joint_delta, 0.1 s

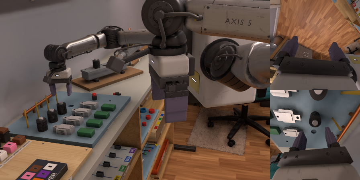R joints 83 47 -85 92 -95 90 -34, 569 -278 1012, 0 0 -100, 98 -19 0, 58. L joints 31 114 -9 127 121 -96 30, 283 440 1239, 0 0 -100, 0 -100 0, 94. Torso joints 525. Base. Camera 417 943 1476, -13 -92 -37, -99 16 -5

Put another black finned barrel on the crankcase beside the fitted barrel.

R499477500486497500519500 L501500499501500500500500 B500500500
